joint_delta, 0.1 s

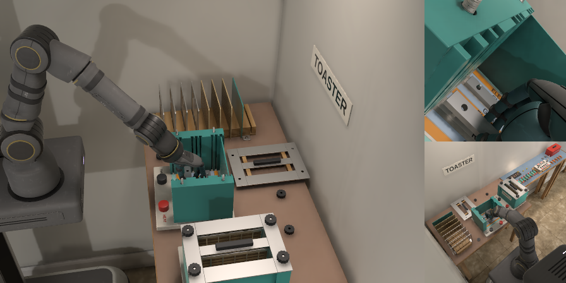R joints -4 13 -20 123 41 17 -48, 471 -76 56, -8 2 -100, 100 -5 -8, 13, tips 13 26 105, 18 51 106, 4 52 105. Torso joints 530. Base. Camera 368 -1020 1009, 13 75 -65, 99 -17 0

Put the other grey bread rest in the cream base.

R516501519510529480464487t502516495i499489496m500495498 B500500500
